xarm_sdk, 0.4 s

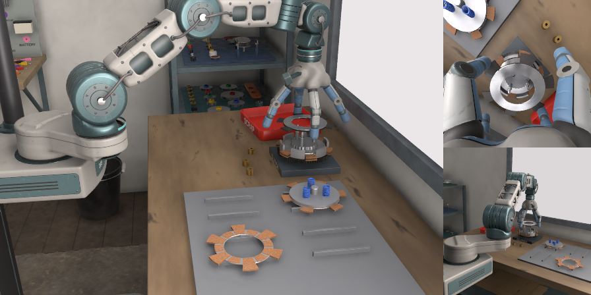R 688 45 120, 0 0 -100, -1 100 0, 139, tips 0 -78 158, 100 0 154, 0 80 158, -105 0 153. Base. Camera 355 -1121 582, 9 91 -41, 99 -11 -2
arm.set_servo_cartesian([688.2, 45.0, 120.2, 180.0, 0.1, -179.7])
arm.set_gripper_position(736)
arm.move_thumb(0.0, -78.3, 157.6)
arm.move_index(100.2, 0.0, 154.1)
arm.move_middle(0.0, 79.7, 158.4)
arm.move_ring(-104.8, 0.0, 152.5)
base.move(0.0, 0.0, 0.0)

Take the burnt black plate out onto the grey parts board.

arm.set_servo_cartesian([672.1, 28.6, 147.8, 180.0, 0.1, -184.1])
arm.set_gripper_position(659)
arm.move_thumb(0.0, -48.4, 158.1)
arm.move_index(97.0, 0.0, 155.8)
arm.move_middle(0.0, 32.2, 156.5)
arm.move_ring(-100.1, 0.0, 154.2)
base.move(0.1, 0.0, 0.0)
